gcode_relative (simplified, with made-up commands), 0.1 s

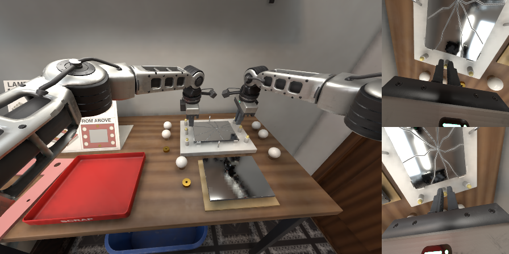R 638 -156 862, 20 4 -98, 97 16 20, 10. L 602 55 862, 20 4 -98, -97 -16 -20, 10. Base. Head 6 36. Camera 127 9 1177, 81 8 -58, 10 -100 0

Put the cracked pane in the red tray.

T1 G91 G1 X0.6 Y-0.4 Z-3.5
T2 G91 G1 X0.1 Y-0.4 Z-4.0
